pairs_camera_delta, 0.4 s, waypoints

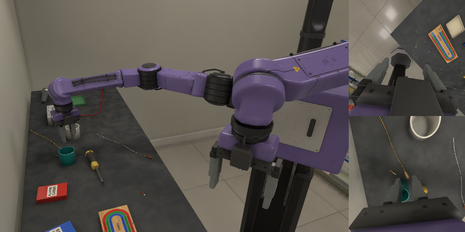R -427 85 1151, -3 89 45, 77 -26 58, 29. L 126 141 547, -4 89 45, -88 -24 42, 94. Base. Camera 683, 4 -89 -45

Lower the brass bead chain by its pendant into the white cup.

R: position x=+0 y=+30 z=+12 rotation rx=-0.5 ry=-0.5 rz=+0.0 | L: position x=+0 y=+0 z=+0 | base forward=+0 left=+0 turn_left=+0.0
